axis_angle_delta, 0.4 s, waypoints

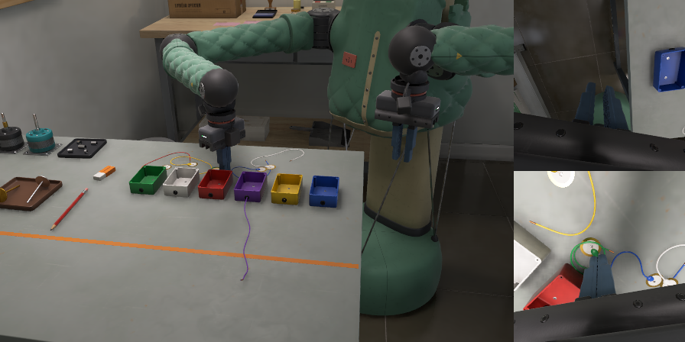R 776 118 15, 0 0 -100, -99 -16 0, 0. L 600 501 131, 0 0 -100, 30 -95 0, 13. Camera 1377 1035 569, -54 -71 -46, -78 62 -4

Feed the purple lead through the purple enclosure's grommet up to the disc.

right position: -0.2 -0.8 3.1; rotation: 0.00 0.01 1.00 20.3
left position: 0.0 0.0 0.0
